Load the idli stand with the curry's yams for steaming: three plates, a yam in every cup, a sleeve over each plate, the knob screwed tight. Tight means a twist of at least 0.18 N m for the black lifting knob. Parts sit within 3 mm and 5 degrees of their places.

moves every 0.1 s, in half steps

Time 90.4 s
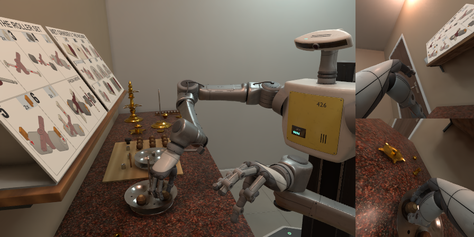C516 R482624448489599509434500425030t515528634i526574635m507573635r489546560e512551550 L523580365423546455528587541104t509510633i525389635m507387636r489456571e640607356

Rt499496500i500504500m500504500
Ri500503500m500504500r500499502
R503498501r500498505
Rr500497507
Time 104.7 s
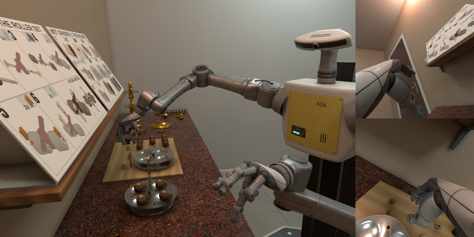C516 R434609546500599487400500498035t514526634i526576635m506576635r489544572e534539599 L523580366423546455528587541104t509510633i525389635m507387636r489456571e641607356

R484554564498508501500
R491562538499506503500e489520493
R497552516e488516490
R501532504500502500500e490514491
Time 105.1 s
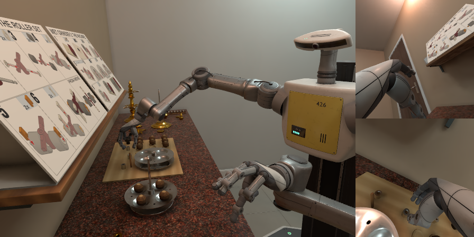C516 R432621555500599486400500502035t514526634i526576635m506576635r489544572e534542600 L522580366423546455528587541104t509510633i525389635m507387636r489456571e641607356

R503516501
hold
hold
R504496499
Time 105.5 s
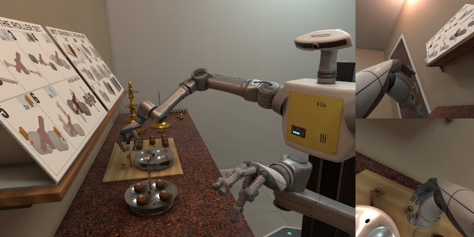C516 R432623555500599486400500502035t514526634i526576635m506576635r489544572e533543599 L522580366423546455528587541104t509510633i525389635m507387636r489456571e641607356

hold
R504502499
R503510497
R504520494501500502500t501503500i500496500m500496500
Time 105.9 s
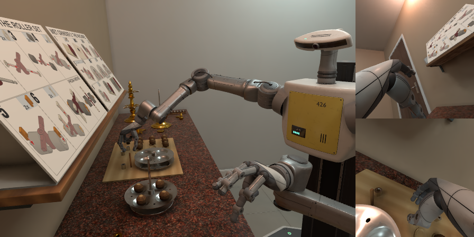C516 R432624555500599486400500502035t514526634i526576635m506576635r489544572e533544599 L523580366423546455528587541104t509510633i525389635m507387636r489456571e640607356

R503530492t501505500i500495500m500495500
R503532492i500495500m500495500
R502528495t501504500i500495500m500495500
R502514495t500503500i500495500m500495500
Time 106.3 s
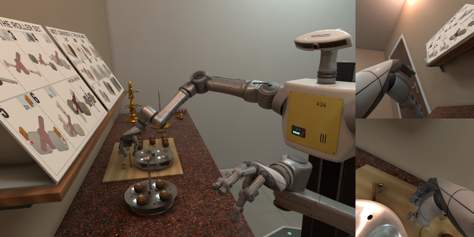C516 R432631554499599486400500502024t515531634i526570635m506571635r489544572e532547598 L522580366423546455528587541104t509510633i525389635m507387636r489456571e640607356

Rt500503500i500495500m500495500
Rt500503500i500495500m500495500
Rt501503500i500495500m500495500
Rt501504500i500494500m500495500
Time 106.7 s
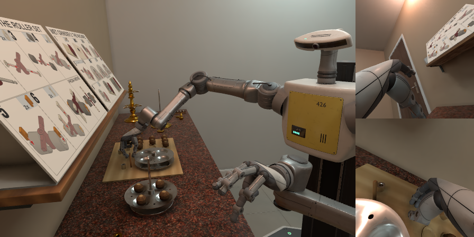C516 R432632554499599486400500502014t516534634i526564636m506564636r489544572e532548598 L523580366423546455528587541104t509510633i525389635m507387636r489456571e641607356

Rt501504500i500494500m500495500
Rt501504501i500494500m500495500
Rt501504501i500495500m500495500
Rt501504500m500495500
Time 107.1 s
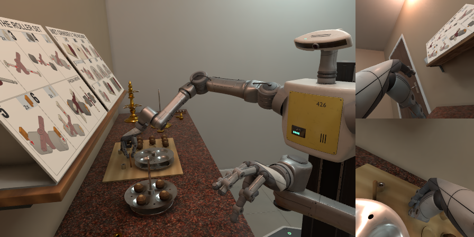C516 R432632554499599486400500502003t517539635i526557636m506558636r489544572e532548598 L522580366423546455528587541104t509510633i525389635m507387636r489456571e641607356

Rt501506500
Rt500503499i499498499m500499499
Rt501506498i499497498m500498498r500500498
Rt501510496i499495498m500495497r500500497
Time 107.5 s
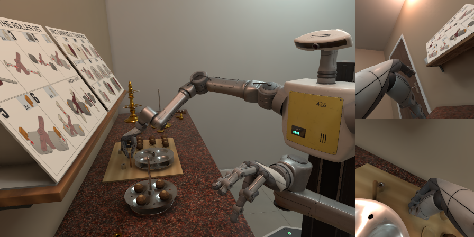C516 R432632554499599486400500502000t517543634i525555635m506555635r489544571e532548598 L522580366423546455528587541104t509510633i525389635m507387636r489456571e641607356

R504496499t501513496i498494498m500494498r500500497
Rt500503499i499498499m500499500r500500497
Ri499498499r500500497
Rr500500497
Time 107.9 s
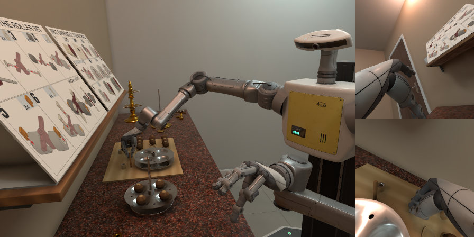C516 R432632553499599486400500502000t518544634i525555635m507553635r489544567e532548598 L522580366423546455528587541104t509510633i525389635m507387636r489456571e640607356

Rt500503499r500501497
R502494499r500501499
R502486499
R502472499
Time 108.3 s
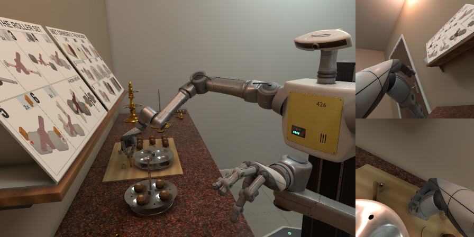C516 R432631553499599486400500502000t518544634i525555635m507553635r489545565e532547598 L522580366423546455528587541104t509510633i525389635m507387636r489456571e641607356

R501452502500502500500
R497438508500504500500
R488440519500510500500t499497500i500504501m500506501r500499502
R480458527500514500500t498487501i501513501m500516501r500499504
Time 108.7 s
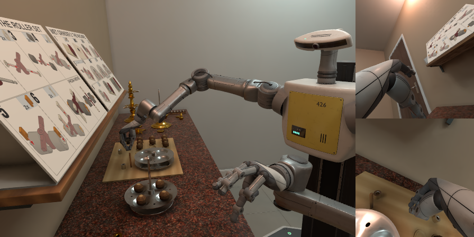C516 R431621555499599486400500506000t517544634i525556635m507554635r489545566e533543599 L523580366423546455528587541104t509510633i525389635m507387636r489456571e641607356

R476478528500516500500t497482501i501518501m500520501r500499505
R475494529500516500500t497485500i500517500m500517500r500499504
R471506537502520499500m500509500e480508475
R465510548502524499500r500500501
